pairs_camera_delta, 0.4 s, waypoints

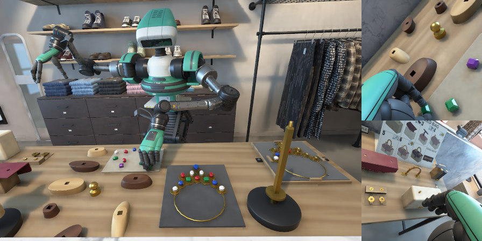R -610 -200 831, 3 92 38, -61 32 -72, 96, tips 15 -12 123, 21 106 124, 4 106 125, -13 107 122, -28 104 102. L -117 168 659, 3 92 38, 36 -36 86, 2, tips 15 -36 124, 15 -63 125, 7 -44 68, -10 -40 60, -21 -39 55. Base. Camera 421, -3 -92 -38

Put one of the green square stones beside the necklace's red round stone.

R: position x=+0 y=+0 z=+0 | L: position x=+3 y=-30 z=-12 rotation rx=+0.1 ry=+0.0 rz=+0.0 grip=-2 thumb thumb_x=+1 thumb_y=-8 thumb_z=-2 index index_x=+1 index_y=+7 index_z=-2 middle middle_x=+0 middle_y=+0 middle_z=-4 ring ring_x=+0 ring_y=-1 ring_z=-3 little little_x=+0 little_y=-1 little_z=-3 | base forward=+0 left=+0 turn_left=+0.0
